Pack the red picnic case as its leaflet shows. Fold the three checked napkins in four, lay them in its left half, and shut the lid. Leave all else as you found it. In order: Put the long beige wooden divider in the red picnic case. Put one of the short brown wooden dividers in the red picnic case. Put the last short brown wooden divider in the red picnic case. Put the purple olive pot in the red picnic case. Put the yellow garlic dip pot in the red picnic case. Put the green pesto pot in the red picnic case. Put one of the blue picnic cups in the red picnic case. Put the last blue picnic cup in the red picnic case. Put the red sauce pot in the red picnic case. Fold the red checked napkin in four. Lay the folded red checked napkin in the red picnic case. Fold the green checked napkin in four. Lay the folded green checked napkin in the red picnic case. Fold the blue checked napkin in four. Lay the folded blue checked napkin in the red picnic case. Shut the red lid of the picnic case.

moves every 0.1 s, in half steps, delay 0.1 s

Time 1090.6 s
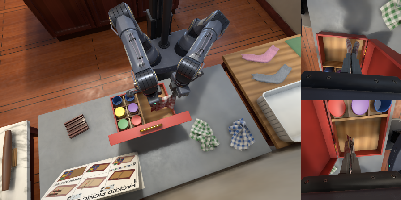C567 R501678322513599504470500596003e470614395 L528678330490599497530500405001e573631399

R471522472496500499500 L474524472496500499500
R489530476496500499500 L490530477494500498500
R499538482493500499500 L499536482493500499500
R503542487493500499500 L506542487493500499500
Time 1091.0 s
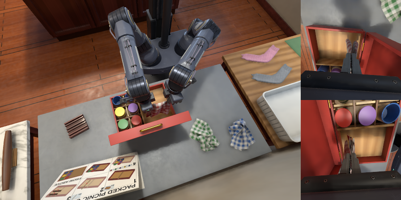C567 R497685316514599501470503595003e470616391 L524685324491599494530496405001e569636395

R502540494491500498500 L505542494491500498500
R501540498490500497500 L503542500490500497500
R499538507490500497500 L501538508490500497500
R499538514490500497500 L499538514490500497500
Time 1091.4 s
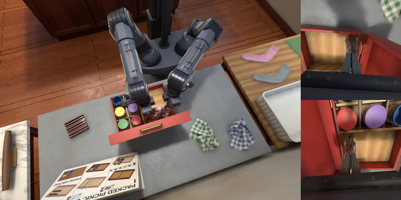C567 R497694315516599495470510595003e468615392 L524694324493599487530490405001e572633397

R497536520488500499500 L497536520490500497500
R493534525487500497500 L495534526490500497500
R492530529488500496500 L494530531490500497500
R491530534490500497500 L491528534490500497500
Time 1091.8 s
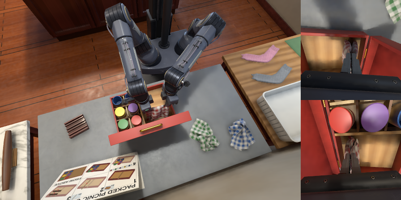C567 R496702320519597486471519594003e465614398 L523702328495598479529482406001e573629401

R490530535491500498500 L493530535490500497500
R490528535490500497500 L493528535490500497500
R491530534490500497500 L492530537490500497500
R490530535491500498500 L490530535490500497500
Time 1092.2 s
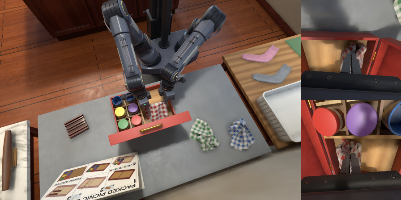C567 R494709327521595479471526592003e462612404 L520709336497596472529474408001e572625406

R490530535491500498500 L491532534492500497500
R491530534491502498500 L493530535492500497500
R491530534491500498500 L493528535492500497500
R492526532491500498500 L494526531491500498500
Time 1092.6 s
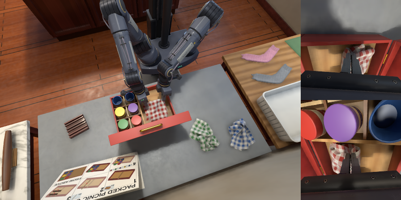C567 R492716334523594473472533590003e460612408 L518716343500594466528468410001e568622410

R492524529494500498500 L492526529493500499500
R493520528494500498500 L493522528494500498500
R493518525493500499500 L495520526494500498500
R494518523 L496518525494500498500
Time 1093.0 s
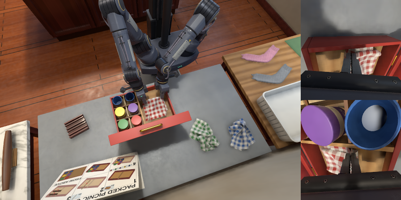C567 R490721340524592468472538588003e459611411 L517721348501592462528463411001e564621413

R494516521496500499500 L497514520494500498500
R495512519496500499500 L496512518
R497508513496500499500 L497508513498500499500
R498504509 L500504510498500499500
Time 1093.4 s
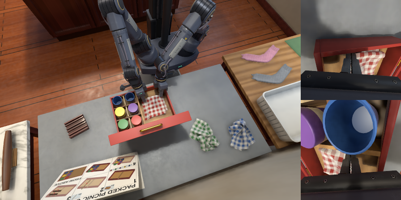C567 R489724343525591466473540587003e458611412 L515724351502591459527460412001e560621415

R501502506 L501502506
hold
hold
hold
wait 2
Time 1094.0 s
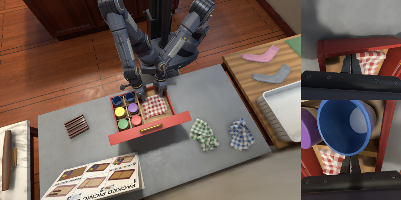C567 R489724344525591466473541587003e458611412 L515724352502591459527460412001e560621415

R500498503500500500513 L502498501498500499514
hold
hold
hold
L500498503
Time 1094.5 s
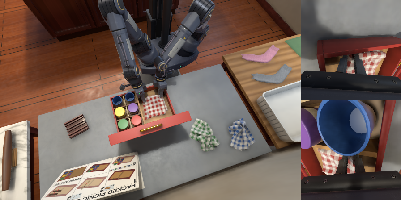C567 R489724344525591466473541587016e458611412 L515724352503591458527459413015e560621415

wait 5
R500494503 L502494504
R498488506 L501488508
R497482508 L500482510
R494476511 L500478513
